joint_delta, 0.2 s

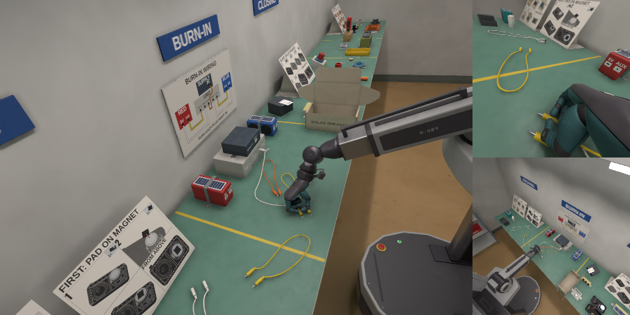R joints 0 67 73 40 -52 -36, 600 127 -1, -27 32 -91, 90 42 -12, 0, tips 19 36 104, 19 56 103, 7 36 87, -9 31 78, -18 32 70. Torso joints 702. Base. Camera 553 820 785, 29 -76 -58, -96 -25 -15

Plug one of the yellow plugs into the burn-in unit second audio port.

R501498500503502496500t501512492i503490492m500498497r500500497l501500498 B500500500
